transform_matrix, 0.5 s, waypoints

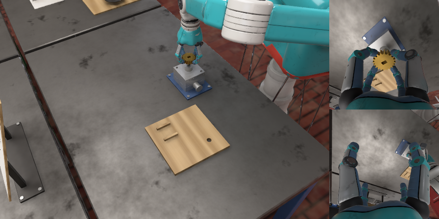R 487 -155 334, 0 0 -100, 0 100 0, 126, tips 0 -73 123, 72 0 123, 0 72 123, -72 0 123. L 401 3 123, 1 0 -100, -90 -44 -1, 43, tips 0 28 123, 28 0 123, 0 -29 123, -29 0 123. Camera 626 788 800, -10 -64 -76, -98 21 -4
right matrix: -1.000 0.000 -0.002 0.487 0.000 1.000 0.000 -0.155 0.002 0.000 -1.000 0.334; gripper: 0.126; thumb: 0.000 -0.073 0.123; index: 0.072 0.000 0.123; middle: 0.000 0.072 0.123; ring: -0.072 0.000 0.123
left matrix: 0.445 -0.895 0.013 0.401 -0.896 -0.445 0.003 0.003 0.004 -0.013 -1.000 0.123; gripper: 0.043; thumb: 0.000 0.028 0.123; index: 0.028 0.000 0.123; middle: 0.000 -0.029 0.123; ring: -0.029 0.000 0.123

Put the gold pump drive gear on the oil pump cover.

left matrix: 0.452 -0.892 -0.003 0.401 -0.892 -0.453 0.010 0.003 -0.011 -0.002 -1.000 0.113; gripper: 0.028; thumb: 0.000 0.016 0.118; index: 0.012 0.000 0.117; middle: 0.000 -0.012 0.117; ring: -0.013 0.000 0.117
